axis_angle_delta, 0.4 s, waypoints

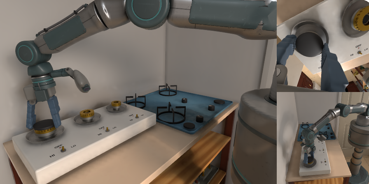R 543 537 109, -5 -10 -99, -46 -88 11, 73. Base. Camera -102 596 387, 81 -51 -28, -54 -84 -3

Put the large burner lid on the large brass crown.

position: 0.0 0.0 0.0; rotation: -0.85 0.52 -0.09 0.1; gripper: 8.8
base: 0.0 0.0 0.0
